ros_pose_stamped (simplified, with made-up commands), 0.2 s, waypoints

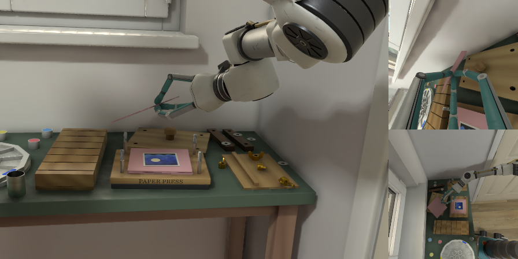R 554 -275 118, 61 69 -38, -15 -37 -92, 0, tips 0 -8 199, 5 3 199, -4 3 199. Base. Camera -451 -381 380, 95 2 -30, 4 -100 5
pose: {position: {x: 0.5544, y: -0.2754, z: 0.1180}, orientation: {x: -0.794, y: 0.243, z: -0.230, w: 0.507}}
gripper: {position: 0.0000}
thumb: {thumb_x: 0.0000, thumb_y: -0.0076, thumb_z: 0.1991}
index: {index_x: 0.0052, index_y: 0.0034, index_z: 0.1993}
middle: {middle_x: -0.0042, middle_y: 0.0033, middle_z: 0.1993}
base: {forward: 0.0000, left: 0.0000, turn_left: 0.000}

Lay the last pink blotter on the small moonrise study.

pose: {position: {x: 0.5078, y: -0.2802, z: 0.1591}, orientation: {x: -0.744, y: 0.338, z: -0.287, w: 0.500}}
thumb: {thumb_x: 0.0000, thumb_y: -0.0006, thumb_z: 0.1967}
index: {index_x: -0.0023, index_y: -0.0015, index_z: 0.1962}
middle: {middle_x: 0.0035, middle_y: -0.0023, middle_z: 0.1957}
base: {forward: 0.0001, left: 0.0004, turn_left: 0.000}
